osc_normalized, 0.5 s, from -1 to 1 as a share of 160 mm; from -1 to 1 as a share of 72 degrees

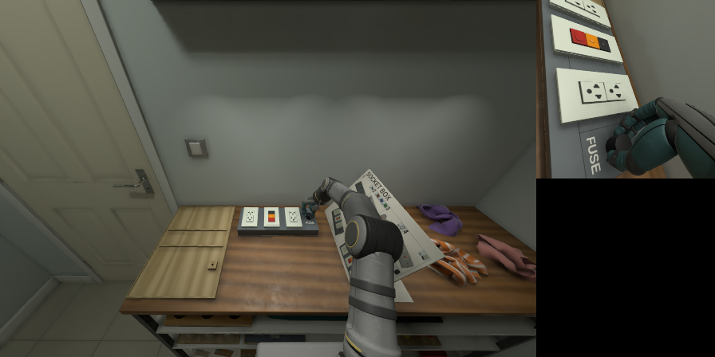R 616 -34 66, -14 -10 -98, 81 56 -17, 19, tips 13 23 104, 20 53 106, 6 56 105. Base. Camera 28 158 677, 82 0 -57, 0 -100 0

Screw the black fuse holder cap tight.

[0.000, -0.005, 0.001, 0.002, 0.001, -0.818, 0.94, 0.006, 0.043, -0.014, -0.005, -0.024, -0.008, -0.006, -0.028, -0.010, 0.000, 0.000, 0.000]
